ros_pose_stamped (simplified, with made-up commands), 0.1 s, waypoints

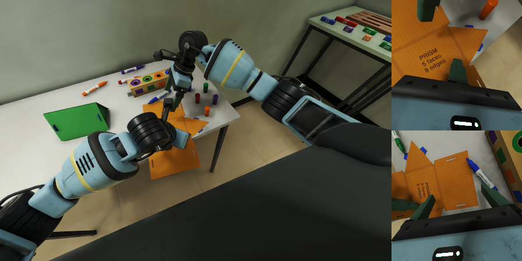R 623 -92 58, 2 47 -88, 99 -12 -4, 110. L 473 -80 17, 36 -40 -84, -74 -67 1, 0. Base. Camera 199 -26 470, 50 -20 -84, -38 -93 0
right_pose: {position: {x: 0.6229, y: -0.0918, z: 0.0576}, orientation: {x: -0.730, y: -0.638, z: -0.170, w: 0.175}}
right_gripper: {position: 0.1100}
left_pose: {position: {x: 0.4726, y: -0.0799, z: 0.0173}, orientation: {x: 0.879, y: -0.386, z: 0.256, w: 0.118}}
left_gripper: {position: 0.0000}
base: {forward: 0.0000, left: 0.0000, turn_left: 0.000}

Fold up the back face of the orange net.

right_pose: {position: {x: 0.6229, y: -0.0918, z: 0.0236}, orientation: {x: -0.729, y: -0.640, z: -0.171, w: 0.171}}
left_pose: {position: {x: 0.4733, y: -0.0781, z: 0.0133}, orientation: {x: 0.871, y: -0.377, z: 0.288, w: 0.130}}
base: {forward: -0.0005, left: -0.0007, turn_left: 0.000}
